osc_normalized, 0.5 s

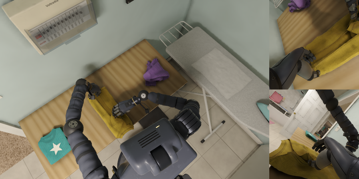R 389 -41 59, 10 58 -81, 14 80 58, 41, tips 15 19 124, 21 74 125, 4 74 125, -13 75 122, -28 77 109. L 617 12 42, 1 38 -93, 1 93 38, 41, tips 15 -19 124, 21 -75 125, 4 -75 125, -12 -75 122, -27 -76 110. Base. Camera 83 70 1266, 30 -24 -92, -63 -78 0

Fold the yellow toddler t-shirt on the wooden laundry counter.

[0.195, -0.134, 0.165, -0.110, 0.086, -0.189, 0.16, 0.000, 0.000, 0.000, 0.000, 0.000, 0.000, 0.000, 0.000, 0.000, 0.000, 0.000, 0.000, 0.000, 0.000, 0.000, 0.016, 0.069, 0.149, -0.096, 0.014, 0.236, 0.16, 0.000, 0.000, 0.000, 0.000, 0.000, 0.000, 0.000, 0.000, 0.000, 0.000, 0.000, 0.000, 0.000, 0.000, 0.000, 0.000, 0.000, 0.000]
